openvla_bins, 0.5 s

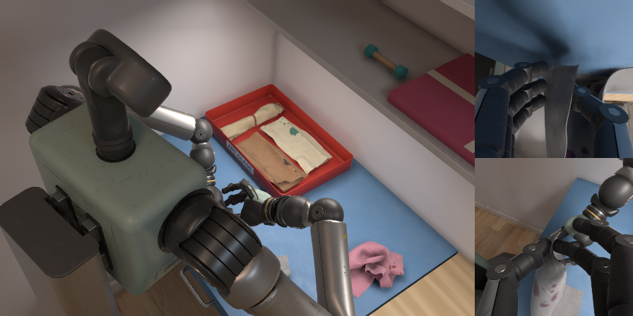R -29 123 1404, -72 0 69, 48 -73 49, 0, tips 0 -11 145, 23 30 147, 0 5 143, -23 30 147. L -74 229 1588, 13 99 -4, 98 -12 13, 15, tips 0 17 145, 23 -15 147, 0 -15 147, -23 -15 147. Base. Camera 1349, 1 -69 -73

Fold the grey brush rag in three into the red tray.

128 128 128 128 128 128 0 128 128 128 128 128 128 128 128 128 128 128 128 132 127 129 128 128 128 0 128 118 123 128 134 125 128 134 125 128 134 126 128 128 128
